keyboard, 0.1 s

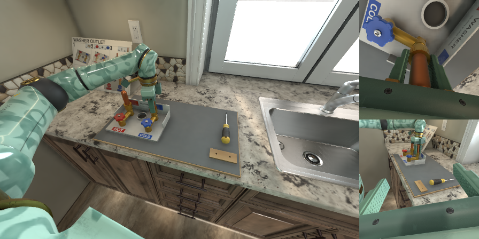R 376 204 63, -77 7 64, 59 -31 75, 110. L -117 373 467, 0 100 1, -3 -1 100, 33. Base. Camera 470, 0 69 72, 100 0 0

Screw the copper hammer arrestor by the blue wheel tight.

L> e13 x33
